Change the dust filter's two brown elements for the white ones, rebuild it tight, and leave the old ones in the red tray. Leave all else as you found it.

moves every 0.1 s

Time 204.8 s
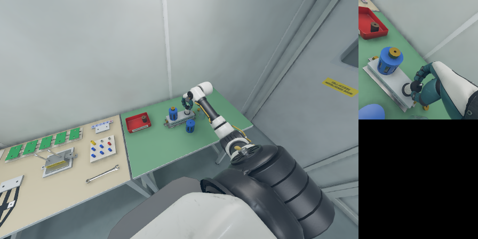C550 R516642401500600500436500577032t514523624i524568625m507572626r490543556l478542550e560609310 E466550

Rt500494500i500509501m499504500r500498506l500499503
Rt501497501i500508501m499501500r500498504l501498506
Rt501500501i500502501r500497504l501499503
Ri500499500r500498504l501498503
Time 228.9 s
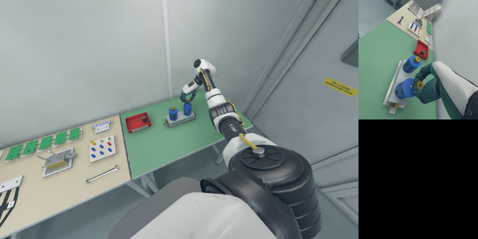C550 R517630401500600500402500479014t514535622i523558623m506570626r490543556l478542551e546587331 E466550

R499498497t503529487i498493498m499474488
R499497498500500500500t503530485i499492497m499474487
Rt503531486i499492497m499473487
R500498498t503529487
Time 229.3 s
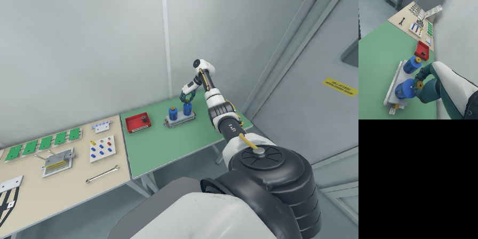C550 R516630401500600500403500478010t515537622i523555622m503569626r490543556l478542551e545587331 E466550

Rt502526489i499496499m502474488
Rt497518492i500499500m508479491
Rt494513494i500502501m508480492
R501498498t493509496i500504501m507481492
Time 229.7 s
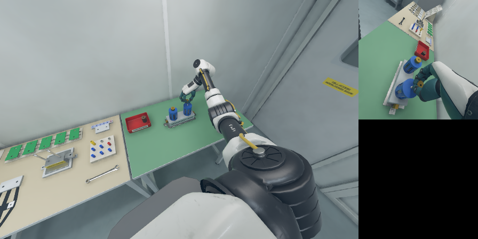C550 R516630401500600500403500478007t516540622i523553622m502572627r490543556l478542551e545587331 E466550

Rt494505498i500509503m504482493
Rt497503499i501513504m502484494
Rt500504499m501485495
Rt501507498i500502501m500488496
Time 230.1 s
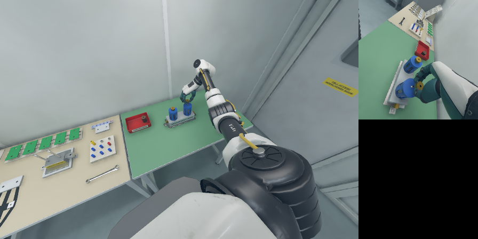C550 R517630401500600500403500478018t511533624i523563625m507569626r490543556l478542551e545587331 E466550

R500498497t502510497i499494499m499486495
R501498496t502513496i499493498
R502498494
R502498493t502515496i500497499m500485495
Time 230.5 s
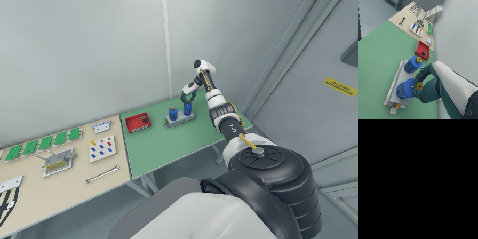C550 R517630400500600500403500478016t512532624i522558624m506567626r490543556l478542551e547588330 E466550

R503499492t502517495m500485494
R502500494i500497499
R501501496t502516495i500499500m499487495
R500502498t501513496i499500500m499488495
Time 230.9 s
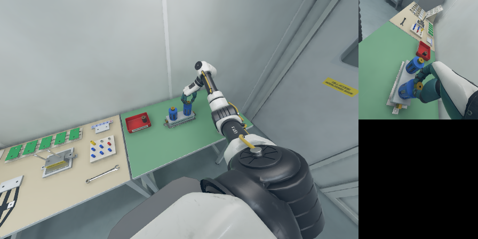C550 R518631398500600500403500478015t513532624i523558624m507567626r490543556l478542551e549590329 E466550

R499502498t501511497i500501500m499489496
R499502498t501509497i500501500m499490496
R500504498
R500498499t500512497i500499500m500488496
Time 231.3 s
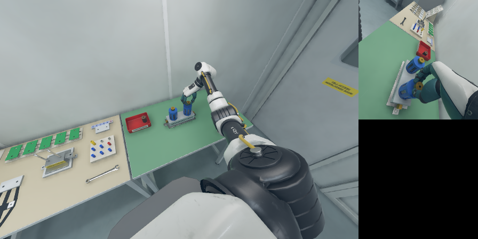C550 R518632399500600500403500478016t515531624i523559624m506566625r490543556l478542551e549590329 E466550

Rt501515496i500498500m500488496
Ri500497499
hold
R500498497i499498499
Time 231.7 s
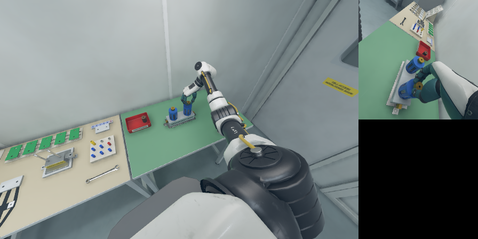C550 R518631399500600500403500478016t515532624i523558624m507566625r490543556l478542551e548590329 E466550

hold
hold
R498498499
R496497500t500513496i500499500m499489496
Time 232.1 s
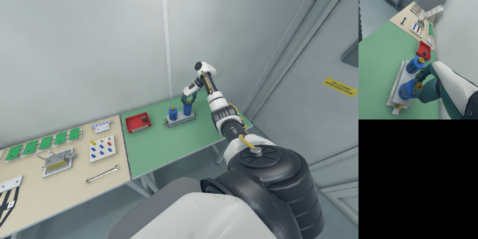C550 R518631398500600500403500478016t515531624i523559624m507566625r490543556l478542551e548590329 E466550

R495497500m499488495
R496497499
hold
R499499498
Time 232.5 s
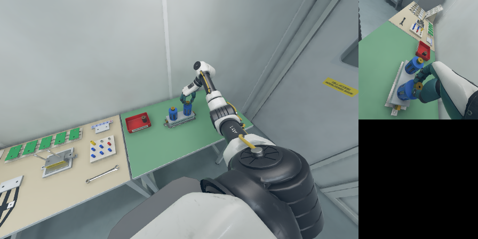C550 R516631399500600500403500478016t516532624i523559624m506566625r490543556l478542551e547590329 E466550

R500502498m500489496
R500503498
R500498498
Rt499513496m500488495
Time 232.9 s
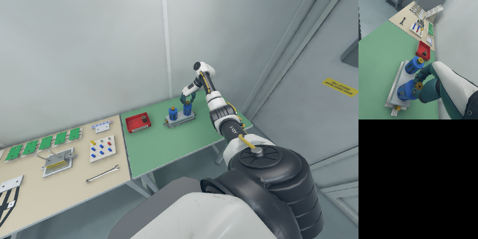C550 R516631399500600500403500478016t516532624i523559624m506566625r490543556l478542551e547590330 E466550

hold
hold
hold
hold
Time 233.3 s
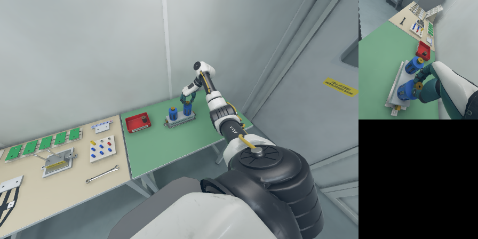C550 R516631399500600500403500478016t516532624i523559624m506566625r490543556l478542551e547590329 E466550

hold
R500497498
R501496498
hold
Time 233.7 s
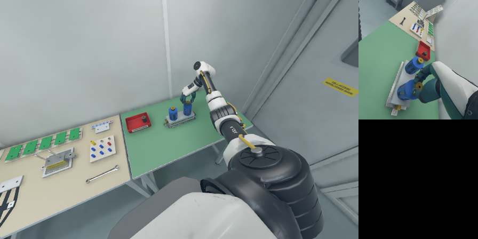C550 R517631399500600500403500478016t516532624i523559624m506566625r490543556l478542551e547590329 E466550

hold
R500499498
R500501498
R499503498
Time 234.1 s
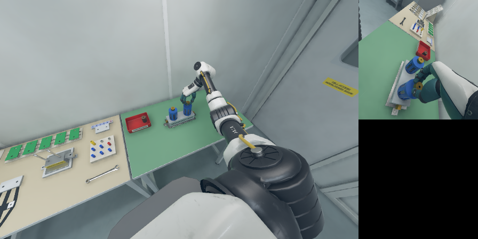C550 R517632399500600500403500478016t516532624i523559624m506566625r490543556l478542551e547590329 E466550

R499503498
R500503498
R500503498
Rt498514495
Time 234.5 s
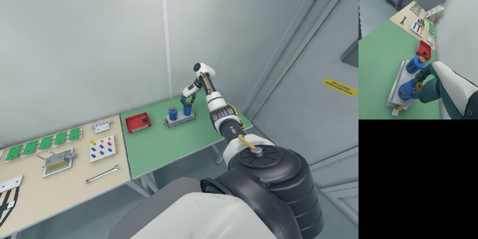C550 R517633399500600500403500477016t516532624i523559624m506566625r490543556l478542551e547590329 E466550

R500498498
R499498499
hold
hold
hold
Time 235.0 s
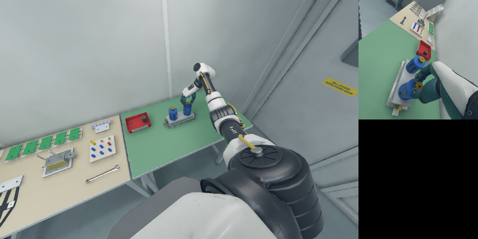C550 R517633399500600500403500478016t516532624i523559624m506566625r490543556l478542551e547590329 E466550

hold
R499499501500520499500t498516495i499497499m500487495
R498499503500540499500t498517495
R498498503501549500500t497516495
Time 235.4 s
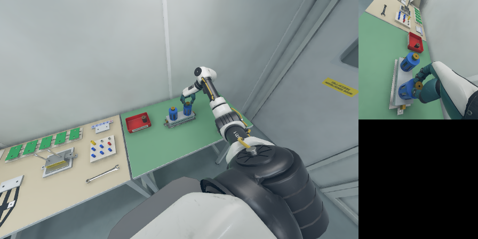C550 R516633400501600499401501512016t516532624i523559624m507566625r490543556l478542551e554595325 E466550

R499499503501549501500t497515496i499497499m500489496
R500499503501550501500t496513496i500498499
R501499503501549500500t496511497i500499500m499490497
R501499502501551499500t496509497i499500500m499491497
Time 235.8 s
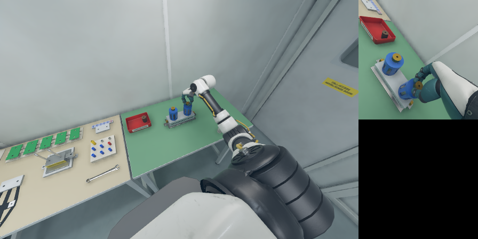C550 R516633400500600499432500574016t516532624i524560625m507567626r490543556l478542551e563604314 E466550

R501499502501552499500t496508498i499500500m499492498
R502499502501554499500t496505498i500501500m500493498l500500501
R503499501501556499500m500494498r500500501
R503499500500558499500r500499502l501499502
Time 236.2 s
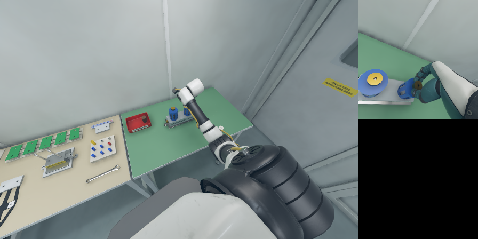C550 R516633401499600500503500600019t515531624i524563625m507567626r490543556l478542551e548613307 E466550

R502499499500559499500t498508498i499497499m499492497
R502499499500558498500t498513496i499494498m499490496
R502499498500557498500t499519494i498491497m499488495r500500499
R502499497500557499500t499521493i498491497m499487495l500501499
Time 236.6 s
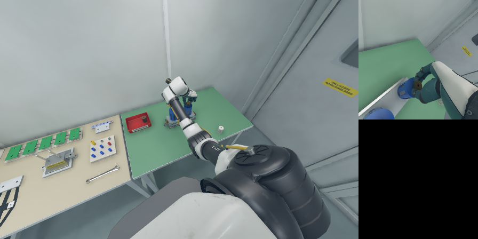C550 R516633401499600500576500565018t515531624i523562625m507566625r490542557l479541552e526611310 E466550

R502498497500555499500t500522493i498490497r500501498
R502498497499552499500t499520493i499491497
R501498496499537499500t500510497i499496499m499494498r499500500
Rt500499500i500501500m500501500r500499501l500499501
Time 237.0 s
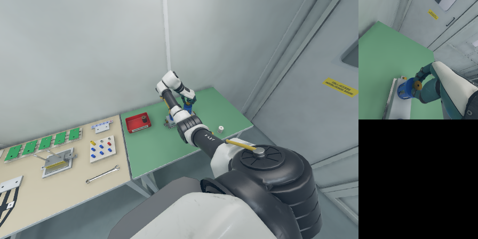C550 R516633401500600501600499508019t516530624i523562625m507566625r490543557l478542551e513597320 E466550

R501498495499491500500t500498500i500503500m500503500
R500499495499468500500t499496500i500504500m500505500
R500499496500453500500t499494500i500506500m500505500r500500502l501500502
R500499498500446501500t498495500i500506500m500502500r500500504l500500503
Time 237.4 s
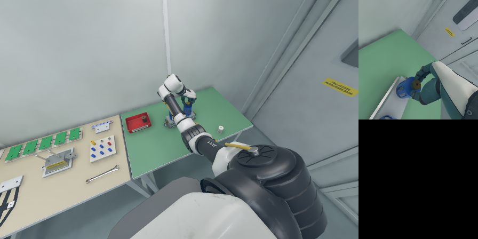C550 R516633400500600500585500552030t516525625i524569625m507571625r490542558l478541553e518605315 E466550

R500499499500443500500t499497500r500499503l500499503
R500499500500443500500i500501500m499499500r500500502l500500503
R500498499500442500500r500500502l500500502
R499497498500442501500r500500502
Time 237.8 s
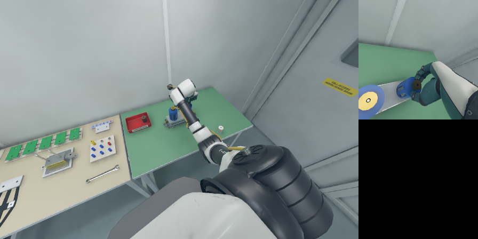C550 R516634401501600499520500598033t515523625i524571625m506570625r490542562l478541557e536614307 E466550

R499497498500442501500r500500502l500500502
R499498498500442501500r500500502
R499497498500444501500r500500502
R499497498500447502500l501499501
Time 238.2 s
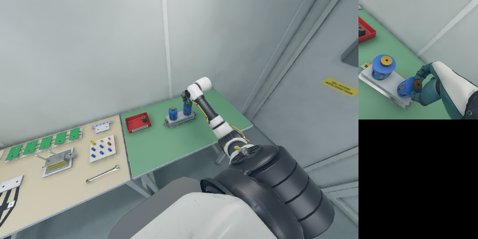C550 R516634400502600499443501582033t515523625i524571625m506570625r490541564l478540558e558609310 E466550

R499497499500449502500r500499501
R500497500500450502500r500499501
R500497500500450501500t500503500i500499500m500498500r500499501
R499497499500453501500t500506500i500496500m500495500
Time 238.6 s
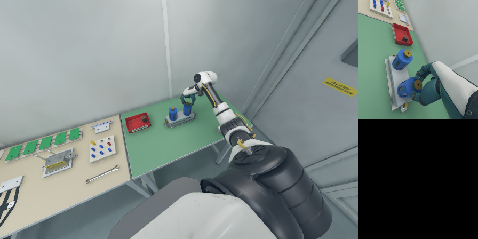C550 R516634400501600500403501525030t515524625i524570625m506569625r490540566l479540559e559599319 E466550

R499497499500457501500m500495500l500500501
R499497499500460501500t500505500i500496500m500495500
R499496498500474500500i500496500m501500500
R499497497500492500500t500506498i500498499m500496498
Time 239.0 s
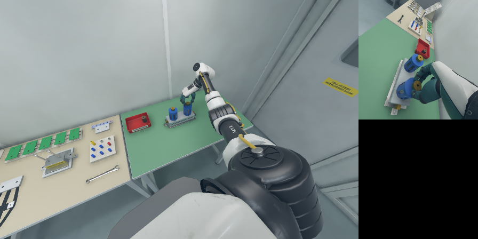C550 R516634400500600500402500479023t516528625i524565625m506566626r490540566l478539560e546589329 E466550

R500498498500515500500t502526490i498490496m499488494r500500498l501500498
R501498498500531500500t504538482i498484494m499482492r500500497
R500497497501540500500t504536483l501500497
R499497498501545500500t504537482i498483494m499480491r500500497
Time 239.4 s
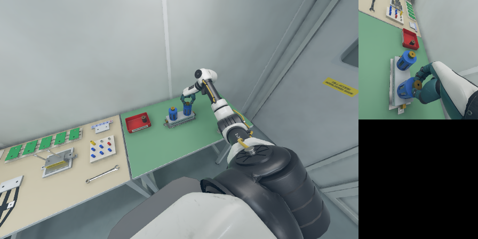C550 R516634400500600500403500524017t516532624i524563624m506565625r490540563l479540557e556597322 E466550

R498497498500548500500t504539480i497482493m499478490r500500497l500500498
R498497498500549500500t504536482i497484494m499480490r500500497l500500498
R498497498501549500500t503531486i497487496m500484493r500500497l500500498
R499497499501552500500t503526490i498490497m500486495l500501498
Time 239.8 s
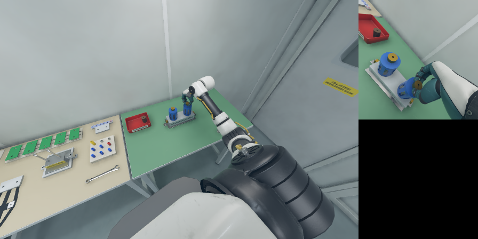C550 R516634400500600500441500581017t515532624i523563624m505565625r490540560l479540555e562606311 E466550

R499497499500554500500t502522491i499491497m501488495r500501497l500501498
R499497499500557499500t501520493i499492498m501489496l500501498
R499497499500558499500t501517494i499493498m500490496l500501498
R500497499500558499500t501516495m500489496r499501499l500501498
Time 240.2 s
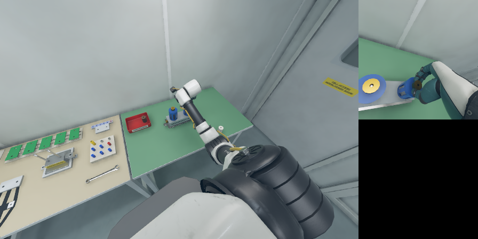C550 R516634400499600500517500599018t516531624i524564625m506565625r490541557l478541552e544614306 E466550

R500498499500558499500i499494498
R500498499499558498500t501518494i498493497m499489495r500501499
R500498498499557499500t501521492i498492497m499488495r500502499
R500497498499555499500t502525491i498490497m499487494
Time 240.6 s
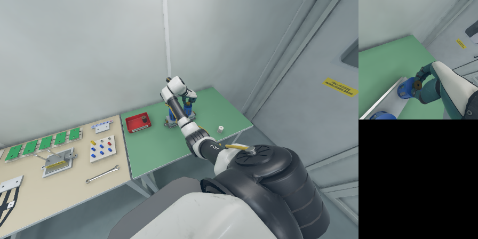C550 R516634401499600501584501555018t516531624i523563624m506565625r490543556l478542551e523609312 E466550

R500497498499553499500t502530487i498487496m500484493
R500497497499545499500t501522492i499491497m500489495
R500497497500525499500t500505498i500498499m500497499r500499500
R500497497500501500500t500498500i500502500m499502500
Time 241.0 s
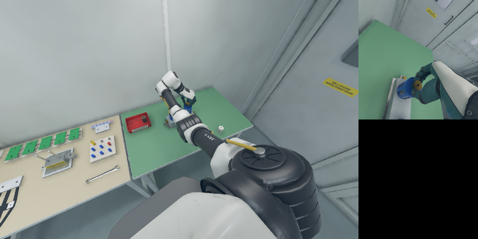C550 R516634400501600500600499508020t516530624i524564624m506565625r490542556l478542551e513596321 E466550

R500497497500476500500t500496500i500504500m499504500
R500497497500458500500t500496500i500504500m500504500
R500498497500448500500
R500498498500445500500t499498500
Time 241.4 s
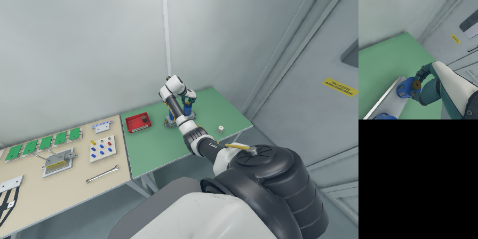C550 R516634401500600500578500563028t516526624i524568624m506570625r490542556l478542551e520608314 E466550

R500499499500444500500r500500501l500500501
R499499499500444501500
R499498498500443501500t500499500r500499504l500498504
R500497498501443501500t500499500i500501501l500499503
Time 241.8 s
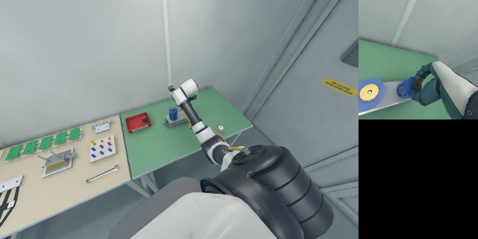C550 R516634400501600499508500600029t516525624i524568624m506570625r490541559l478540554e540615307 E466550

R500498498500443501500r500497504l501498505
R499498498500443501500t499499500m500501500r500499505l501499504
R499498498500446501500i500501500l501499504
R500497499500448501500r500501503
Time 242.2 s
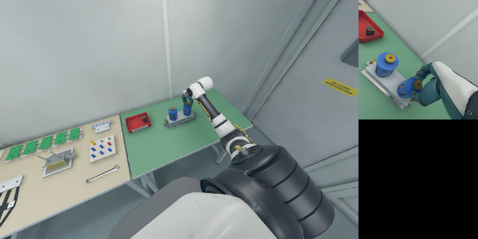C550 R516634400502600500434501575031t515524624i524570625m506570625r490540564l479539559e560607311 E466550

R500497500499450502500r500500502
R500497500499450502500
R499498500499452501500t500504500i500496500m500496500r500500501
R499497500500455500500
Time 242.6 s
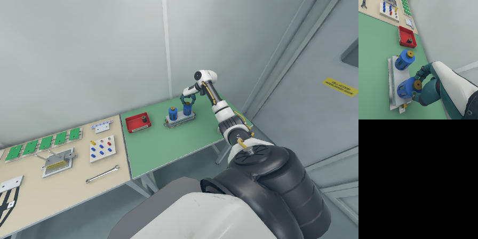C550 R516634400501600500401501515028t515525624i524568625m506569625r490540566l479539559e557598321 E466550

R499497499500459500500i500496500m500496500
R499497498500468501500t500503500i500496500m500495500
R499497497500483501500t500503500i500496500
R500497497500495500500t500508498i499497499m500497499
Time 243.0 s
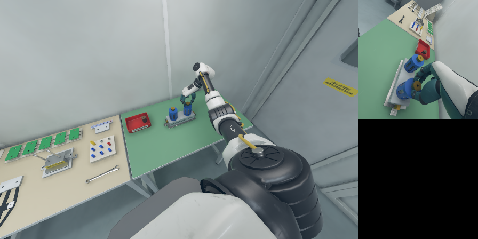C550 R516634400500600500402500478022t516527624i524564625m506564625r490540566l479539559e546589330 E466550

Rt502528490i498488496m500489495r500501498l500500498
Rt505542478i497480491m499480489r500500497
R499498498500503500500t505541478i497480491l501500497
R499498498500516499500t505540479i497479491m499478489r500500497
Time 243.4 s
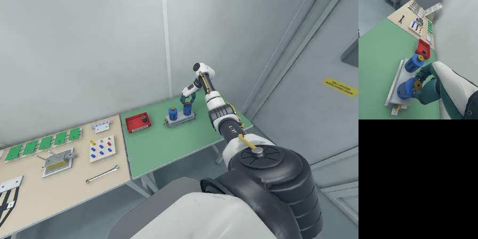C550 R516634400500600500402500482017t516531623i523562624m505564624r490540563l479539557e545589330 E466550

R499497498500531499500t504538481i497480492m500480490r500500497l501501498
R499497498501539500500t503535483i498482493m502481491r500500497l500501498
R499497499501543501500t502531487i498485495m503485494r500500497l500500498
R499498498501547500500t501526490i499488496m501488495l500500498
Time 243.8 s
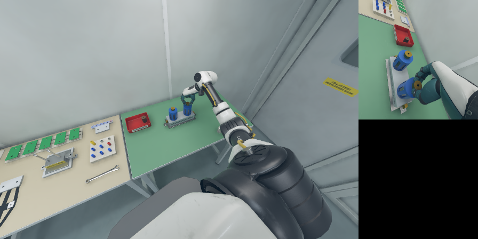C550 R516634400500600500408501538017t515531624i524562625m507564625r490540559l479540554e559599320 E466550

R499498498500549500500t501520493i498491497m499489496r500501497l500501498
R499498498500550500500t501515496i498494499m499492497l500501498
R499498499500552500500t502510497i498496499m499493497
R499498499501554500500r499501499l500501499
